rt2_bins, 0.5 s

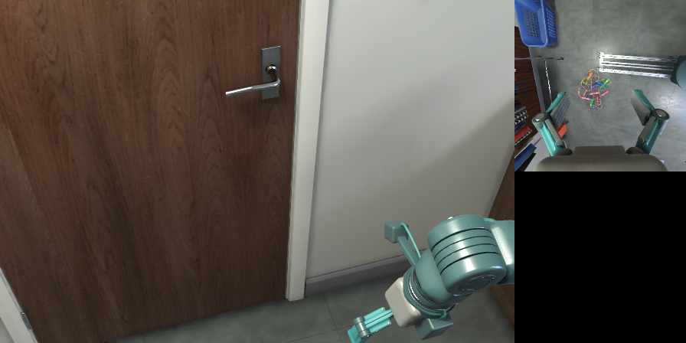R 885 -39 1189, 20 -17 -96, -98 -11 -18, 96. Camera 1182 376 2077, -17 -63 -76, -96 26 0

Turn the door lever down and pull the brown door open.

0 107 54 121 114 90 89 25
